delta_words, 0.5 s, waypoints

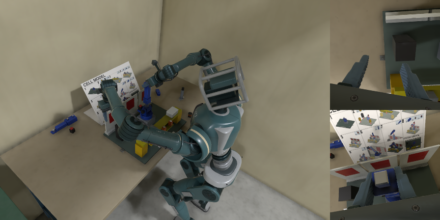R -48 704 1032, -57 71 42, 60 0 80, 35. L -226 812 846, 0 100 0, 79 0 61, 58. Base. Camera 1029, 6 65 75, 100 -9 0

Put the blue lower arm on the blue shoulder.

R down 12 close 5 L right 0 cw 1 B500500500
